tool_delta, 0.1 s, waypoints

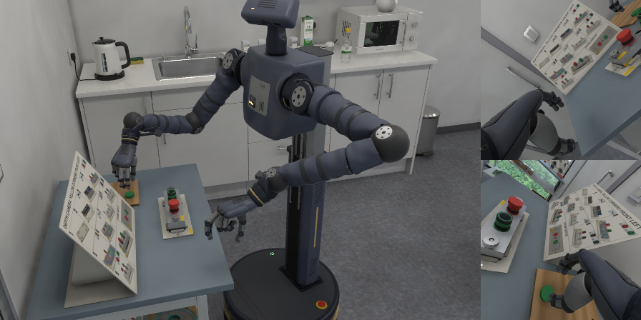R -423 817 1361, -7 100 -6, -16 -7 -98, 45, tips 15 16 125, 24 77 126, 6 77 125, -10 40 66, -22 39 60. L -62 775 983, -25 94 -25, 95 29 13, 66, tips 15 -6 125, 24 -87 125, 7 -87 125, -10 -40 66, -21 -39 59. Base. Camera 897, -1 48 88, 100 2 0

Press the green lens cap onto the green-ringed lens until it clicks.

R488491527507506502499t500500500i500499500m500500500r500500500l500500500 L501500499500500500501t500500500i500501500m500500500r500500500l500500500 B500500500
